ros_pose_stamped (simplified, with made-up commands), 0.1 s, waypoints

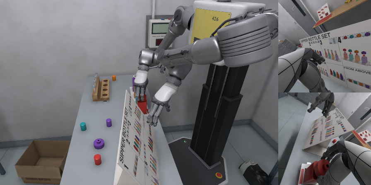R 429 -112 147, 0 0 -100, 73 68 0, 45, tips 13 19 134, 27 79 135, 7 82 135, -11 47 60. L 484 142 208, 0 0 -100, -94 -34 0, 104, tips 9 10 133, 25 -112 135, 6 -113 135, -11 -113 131. Base. Camera 858 657 696, -40 -76 -51, -89 47 1
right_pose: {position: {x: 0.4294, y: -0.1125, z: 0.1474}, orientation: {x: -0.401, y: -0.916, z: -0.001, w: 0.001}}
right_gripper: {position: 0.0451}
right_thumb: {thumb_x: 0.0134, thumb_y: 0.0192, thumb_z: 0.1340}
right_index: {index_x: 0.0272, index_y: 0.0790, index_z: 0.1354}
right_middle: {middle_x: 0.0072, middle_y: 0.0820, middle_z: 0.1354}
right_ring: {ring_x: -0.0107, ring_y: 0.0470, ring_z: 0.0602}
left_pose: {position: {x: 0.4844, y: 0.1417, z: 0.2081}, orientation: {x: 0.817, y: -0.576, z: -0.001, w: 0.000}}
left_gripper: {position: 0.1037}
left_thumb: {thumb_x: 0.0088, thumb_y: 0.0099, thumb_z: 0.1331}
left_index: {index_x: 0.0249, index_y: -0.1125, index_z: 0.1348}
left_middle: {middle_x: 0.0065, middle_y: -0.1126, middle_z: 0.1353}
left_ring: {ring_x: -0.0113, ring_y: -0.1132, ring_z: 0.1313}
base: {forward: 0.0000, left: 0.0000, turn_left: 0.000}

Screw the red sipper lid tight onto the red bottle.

right_pose: {position: {x: 0.4295, y: -0.1127, z: 0.1469}, orientation: {x: -0.401, y: -0.916, z: 0.000, w: 0.004}}
right_gripper: {position: 0.0527}
right_thumb: {thumb_x: 0.0124, thumb_y: 0.0147, thumb_z: 0.1340}
right_index: {index_x: 0.0269, index_y: 0.0854, index_z: 0.1354}
right_middle: {middle_x: 0.0072, middle_y: 0.0883, middle_z: 0.1354}
right_ring: {ring_x: -0.0107, ring_y: 0.0470, ring_z: 0.0612}
left_pose: {position: {x: 0.4843, y: 0.1419, z: 0.2082}, orientation: {x: 0.817, y: -0.576, z: -0.002, w: 0.000}}
left_middle: {middle_x: 0.0065, middle_y: -0.1125, middle_z: 0.1353}
left_ring: {ring_x: -0.0114, ring_y: -0.1132, ring_z: 0.1313}
base: {forward: 0.0000, left: -0.0001, turn_left: 0.000}
